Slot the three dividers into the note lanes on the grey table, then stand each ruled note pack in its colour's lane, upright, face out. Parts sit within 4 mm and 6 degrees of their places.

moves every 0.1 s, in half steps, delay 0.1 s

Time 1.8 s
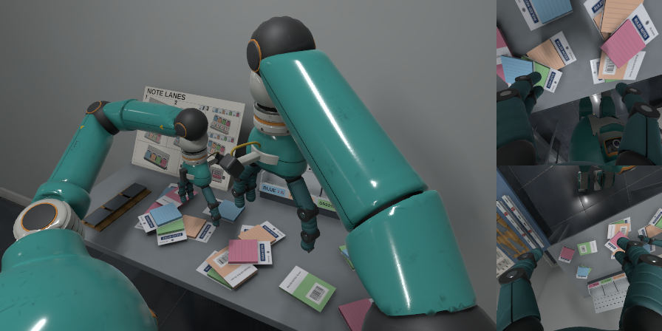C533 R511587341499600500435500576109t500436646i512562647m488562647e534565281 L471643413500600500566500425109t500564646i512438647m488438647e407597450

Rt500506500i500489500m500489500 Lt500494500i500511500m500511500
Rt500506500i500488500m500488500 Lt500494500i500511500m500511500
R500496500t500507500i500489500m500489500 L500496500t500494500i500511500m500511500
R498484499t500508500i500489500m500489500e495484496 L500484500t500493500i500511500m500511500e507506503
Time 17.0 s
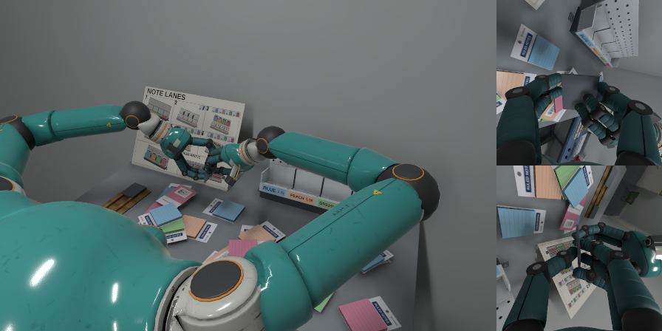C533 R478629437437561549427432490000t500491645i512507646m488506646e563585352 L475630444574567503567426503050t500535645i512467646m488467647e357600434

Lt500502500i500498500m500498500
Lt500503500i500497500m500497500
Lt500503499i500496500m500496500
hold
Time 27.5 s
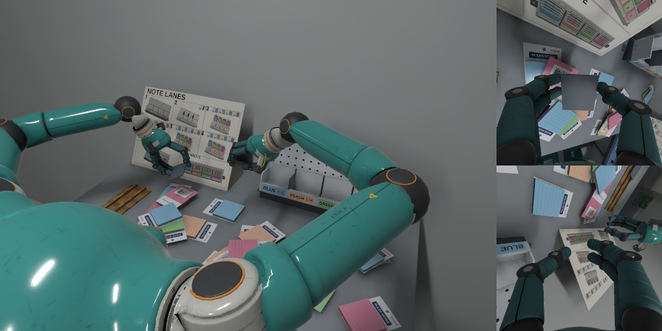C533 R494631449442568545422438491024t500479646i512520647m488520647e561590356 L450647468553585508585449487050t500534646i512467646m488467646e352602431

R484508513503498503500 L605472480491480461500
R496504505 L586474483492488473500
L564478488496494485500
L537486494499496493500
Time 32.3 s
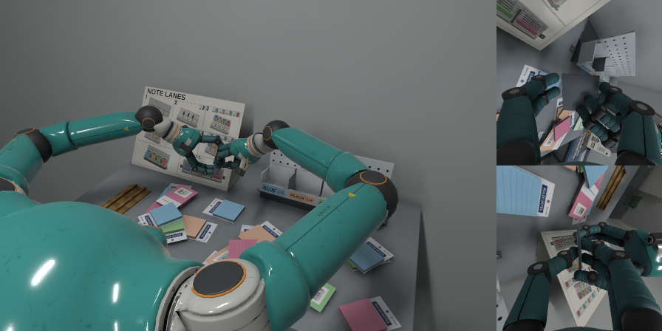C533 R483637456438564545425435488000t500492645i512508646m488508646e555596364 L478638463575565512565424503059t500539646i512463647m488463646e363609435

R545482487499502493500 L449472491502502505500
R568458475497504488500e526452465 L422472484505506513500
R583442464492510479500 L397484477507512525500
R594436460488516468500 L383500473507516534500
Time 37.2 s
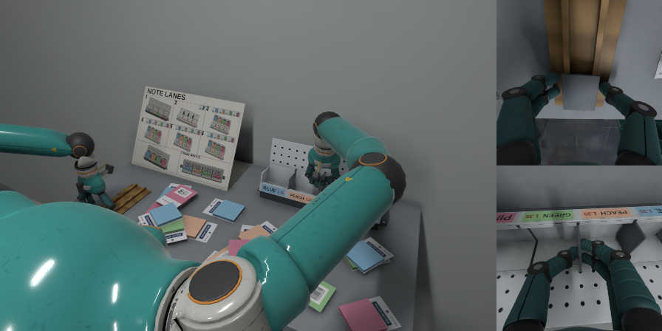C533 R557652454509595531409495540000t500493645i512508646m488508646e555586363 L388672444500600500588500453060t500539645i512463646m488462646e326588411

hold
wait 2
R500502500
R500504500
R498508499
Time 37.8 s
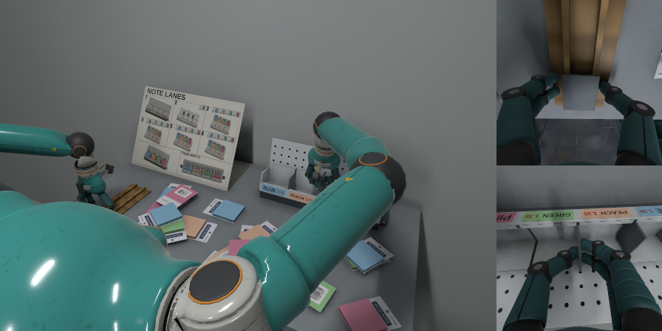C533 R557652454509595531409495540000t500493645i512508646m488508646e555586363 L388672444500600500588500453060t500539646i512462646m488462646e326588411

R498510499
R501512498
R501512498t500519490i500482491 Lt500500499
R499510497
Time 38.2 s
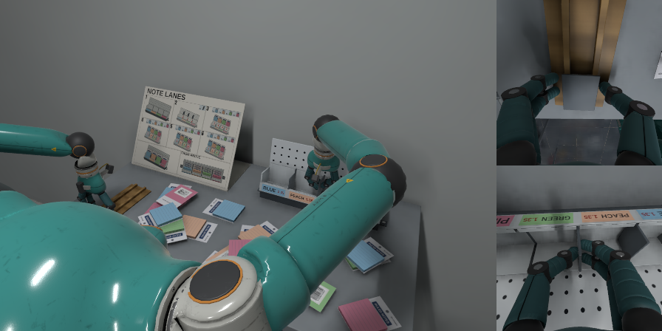C533 R557655454509595531409495540000t500493645i512508646m488508646e555587363 L388672444500600500588500453060t500539646i512462646m488462646e326588411

R499510497
R499512497
R499512497
R499512497 Lt500500501
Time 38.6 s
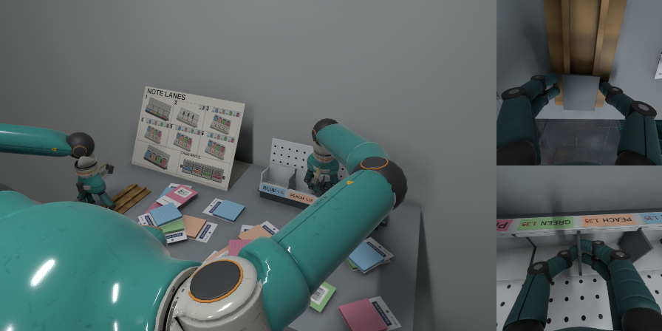C533 R557657453509595531409495540000t500492645i512508646m488508646e556588362 L388672444500600500588500453060t500539645i512462646m488462646e326588411

R498510499
R499512497
R500500500
hold
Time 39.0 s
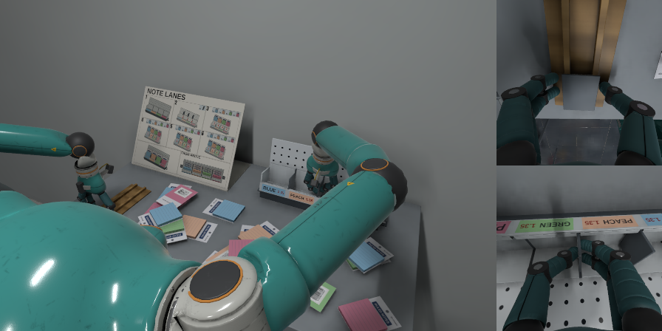C533 R557658453509595531409495540000t500492645i512508646m488508646e556588362 L388672444500600500588500453060t500539646i512462646m488462646e326588411

hold
hold
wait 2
Rt500511495i500490496m500491497 Lt500495500i500505500m500505500
Rt500501500i500499500m500499500
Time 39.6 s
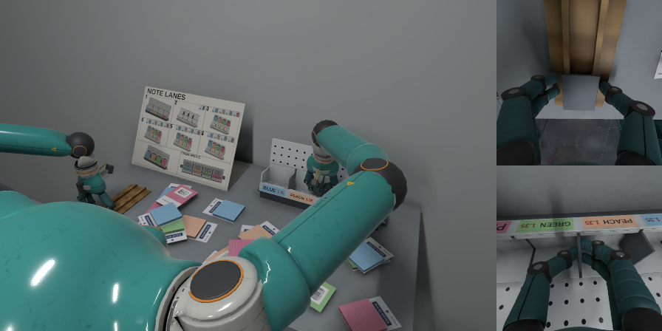C533 R557658453509595531409495540000t500492645i512508646m488508646e556588362 L388672444500600500588500453060t500539646i512462646m488462646e326588411

Rt500499500i500501500m500501500 Lt500495500i500505500m500505500
Rt500498500i500502500m500502500 Lt500495500i500505500m500505500
Rt500497499i500503499m500503499 Lt500499500i500505500m500505500
Rt500493500i500507500m500507500 Lt500498499i500501500m500501500
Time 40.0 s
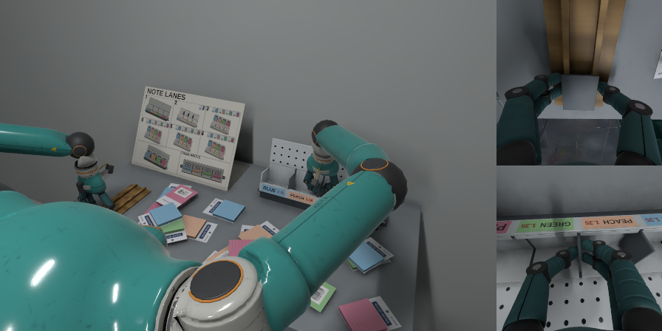C533 R557658453509595531409495540003t500490646i512510647m488510647e556588362 L389672444500600500588500453051t500536646i512467647m488467647e326588411

Rt500489500i500510500m500510500 Lt500494499i500503500m500503500
Rt500491500
Lt500493499i500503499m500503499
Li500504499m500504499
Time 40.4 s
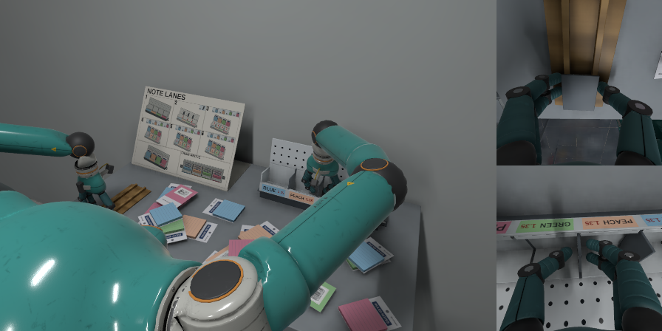C533 R557658453509595531409495540022t500480645i512519647m488519647e556588362 L388672444500600500588500453051t500535646i512467647m488467647e326588411

hold
hold
R501494498 L500494500
R499482493501500503500 L499482502
R495456482502498510500 L497456503499498497500
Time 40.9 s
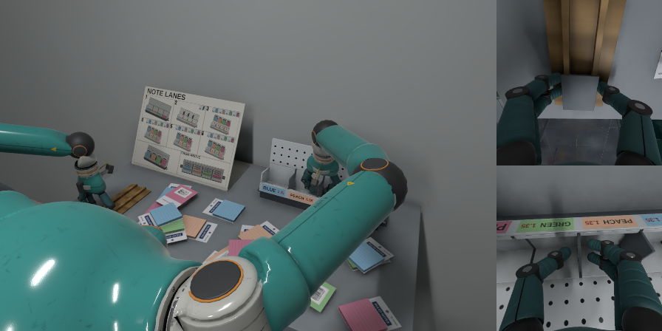C533 R557657453509595531409495540024t500479645i512520647m488520647e556588362 L388672444500600500588500453050t500535645i512467647m488467647e326588411

R488432468505494518500 L498432506495496491500
R460424452511488535500 L528418510489490480500
R428432440515482552500e550490415 L567422512483482469500
R407444442518482558500 L596442511479478463500
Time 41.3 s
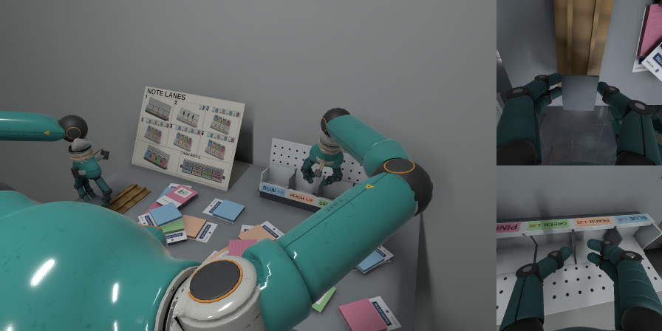C533 R551644447493593536409480536024t500479645i512520647m488520647e563584352 L391659445508600496590492457050t500535645i512467647m488467647e325582408

R392454447519484561500 L612460507475476461500
R382466451518484560500 L621474502478476464500
R377474458518486558500e520540454 L624480499481476468500
R376484468516490548500e511536474 L624482495485476474500
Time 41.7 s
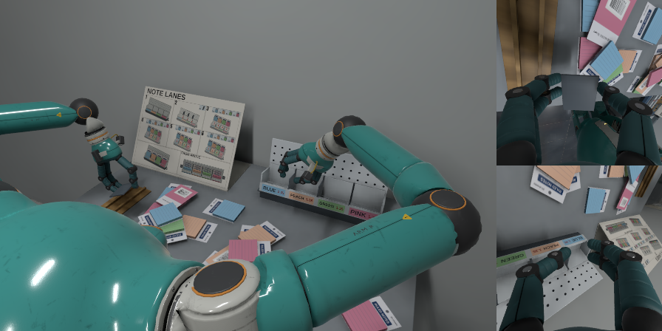C533 R528633435451575544423439519024t500479645i512520647m488520647e571587336 L415648447536592485589461476050t500535645i512467647m488467647e331589415

R382494480513494536500e504534495 L624484495491478481500
R399506491506496522500e497526516 L624490495495480487500e564530549
R427510503502498510500e492510525 L622488494498482488500
R457510508 L626486491501484492500
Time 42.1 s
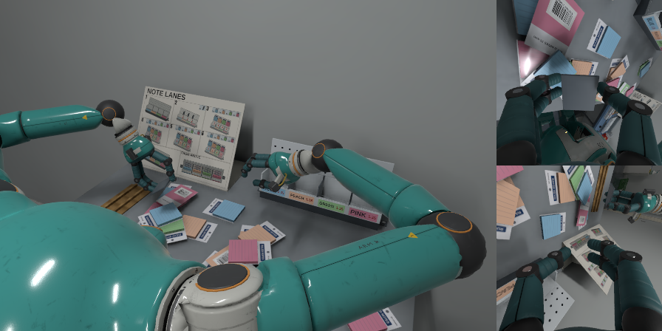C533 R503631430431555547442419510024t500479645i512520647m488520647e572594335 L443645445552584484585447495050t500535645i512467647m488467647e343597426

R481510505 L627486489502486494500
L622488490502490496500
L614484493
L592484494
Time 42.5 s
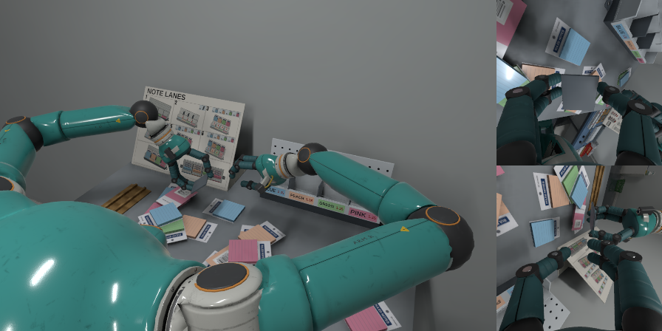C533 R497632431430554547443418509024t500479645i512520647m488520647e571594338 L473641443557582490582443503050t500535645i512467647m488467647e369601437

L567486496
L540490498
L518496499
hold
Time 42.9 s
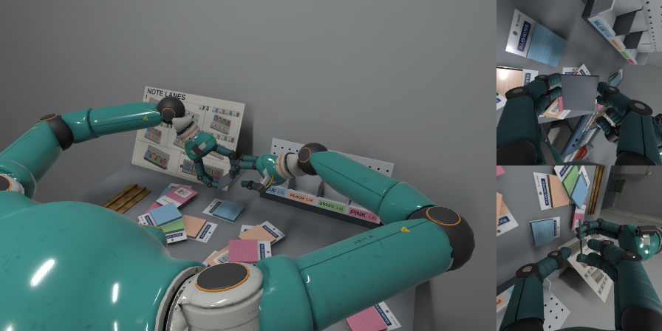C533 R497632431430554547443418509024t500479645i512520647m488520647e571594338 L486639443557582491582443503050t500535645i512467647m488467647e379601439

L500500500
hold
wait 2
R488506508501498498500
R478512515
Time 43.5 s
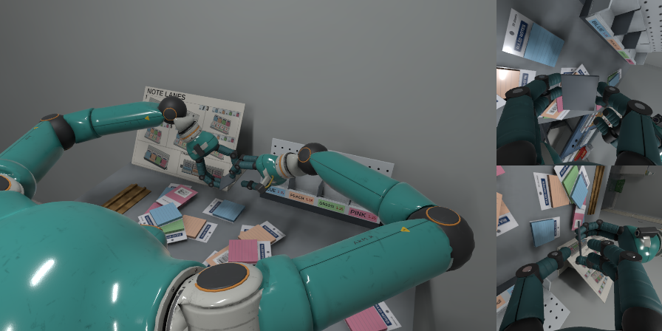C533 R497632431430554547443418509024t500479645i512520647m488520647e571594338 L487638443557581491582443503050t500535645i512467647m488467647e379601439

R476516516
R478514515498500499500
R484512513
R488508508
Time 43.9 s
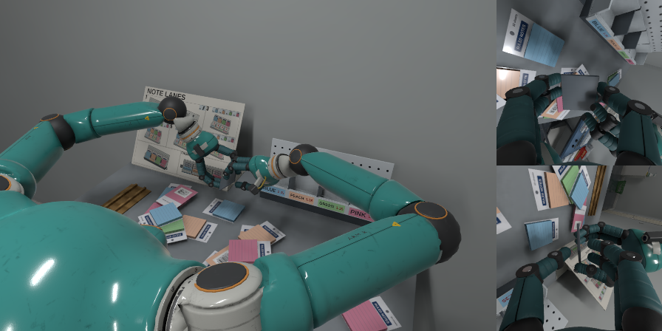C533 R492635434430555546442419509024t500479645i512520647m488520647e569596343 L487639443557581491582443503050t500535645i512467647m488467647e379601439

R492506503
hold
hold
hold
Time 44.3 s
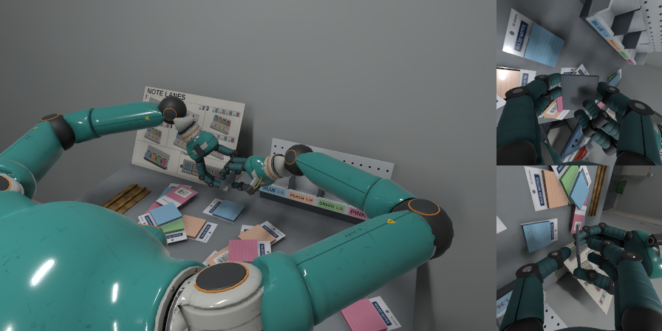C533 R490637436430555546442419509024t500479645i512520647m488520647e568596345 L487638443557581491582443503050t500535645i512467647m488467647e379601439

Rt500504500i500495500m500495500
hold
Rt500504500i500495500m500495500
Rt500504500i500495500m500495500
Rt500504500i500495500m500495500
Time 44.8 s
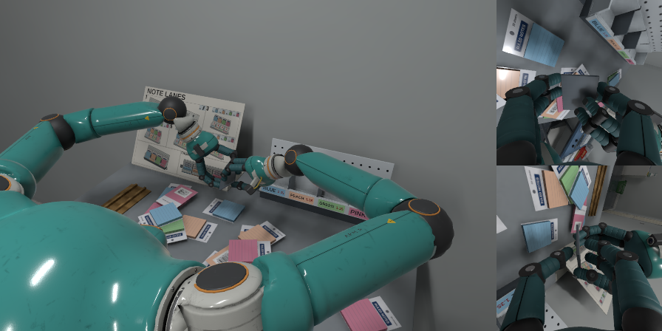C533 R490637435430555546442419509015t500483645i512515647m488515647e568596345 L487639443557581491582443503050t500535645i512467647m488467647e379601439

Rt500504500i500495500m500495500
Rt500504500i500495500m500495500
Rt500504500i500495500m500495500
Rt500504500i500495500m500495500
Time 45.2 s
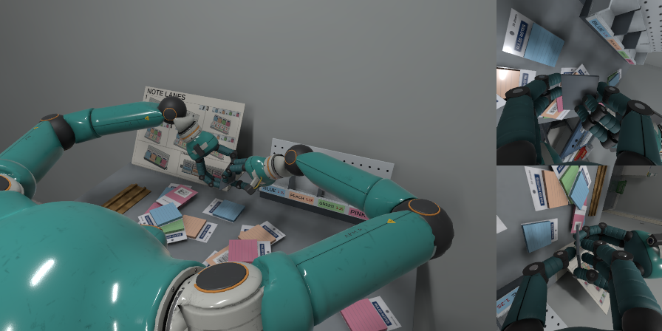C533 R490637435430555546442419509005t500488645i512510647m488510647e568596345 L487639443557581491582443503050t500535645i512467647m488467647e379601439

Rt500504501i500495500m500495500
Rt500503498i500497498m500497498
Rt500511494i500491495m500491495
Rt500518489i500486492m500486492
Rt500519489i500485492m500485492
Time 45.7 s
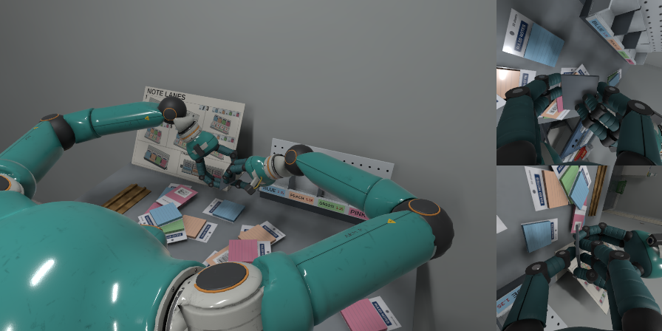C533 R490637435430555546442419509000t500490645i512507646m488507647e568596345 L487639443557581491582443503050t500535645i512467646m488467647e379601439

Rt500519490m500485493
Lt500497500i500502500m500502500
L497498501t500500501i500501500m500500501
Lt500502500i500498500m500498500
Lt500502500i500497500m500497500
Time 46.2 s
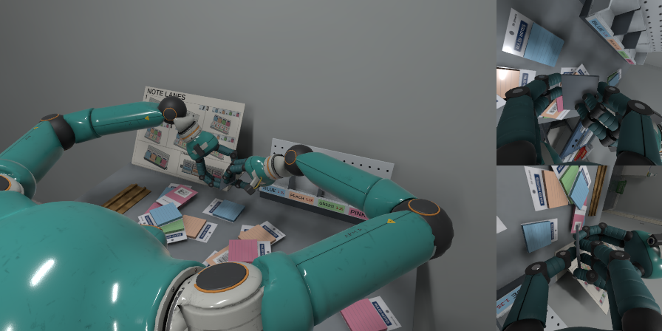C533 R490637436430555546442419509000t500491644i512506646m488506646e568596345 L487638443557581491582443503052t500535646i512467647m488467647e379601439

R502504501 L499498502t500503499i500496500m500496499
R506508501 L497494501502500501500t500507500i500492500m500492500
R517498492501500498500 L482480501503502503500t500513500i500487500m500487500
R530474476501500494500 L460462502506506507500t500511500m500488500
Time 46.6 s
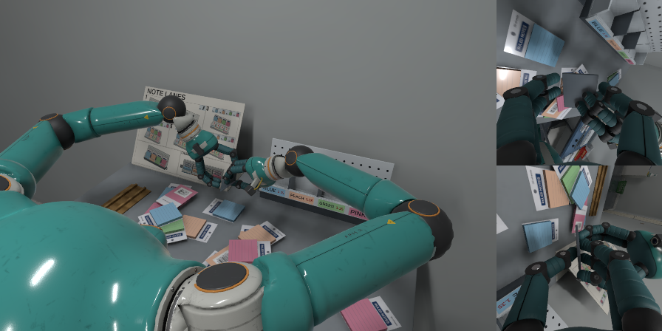C533 R491638435430555546442419509000t500491644i512506646m488506646e569597343 L486637443557582491582443502063t500541646i512461647m488461647e378599439

R545444461499500487500e517444455 L434462497512518512500
R559418454499500478500e515422445 L407482488521532522500
R574410454496502468500e510420441 L390510483527540529500
R586414457496504463500e503424442 L384528480527546533500i500499500
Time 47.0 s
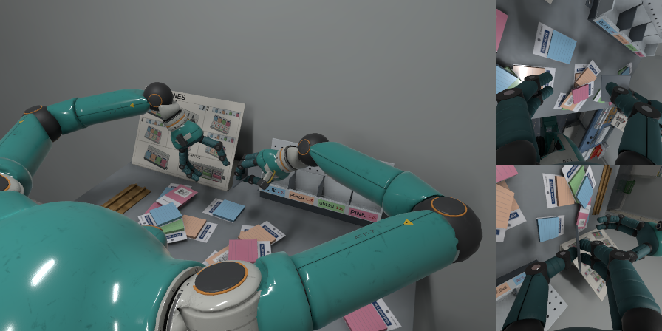C533 R501627428436562546434425509000t500491644i512506646m488506646e572587335 L472632442548588492586452486081t500550646i512452647m488451647e371594438

R598428464493508462500 L388546478522550536500
R609438471490512458500 L394556478519552537500
R615458480484516456500 L406566481515550535500
R620472491481520453500 L417574481513548536500
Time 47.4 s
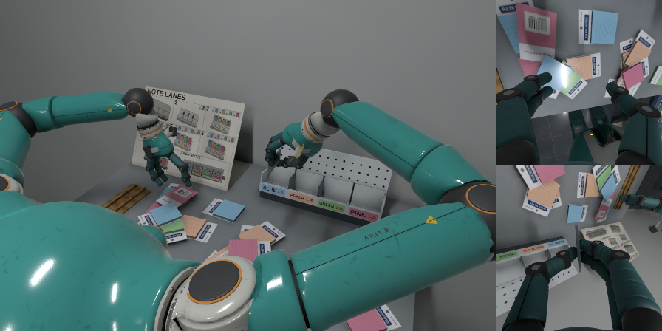C533 R522611420459579546416448517000t500491644i512506646m488506646e572573324 L447641437522597497583479448082t500550646i512452647m488451647e359591434

R621496502480524450500 L438574486509538530500
R623520514477524448500e484478537 L464568493505524518500e502516501
R618542525480522456500 L484550497500512509500
R608562533485516469500 L496528500
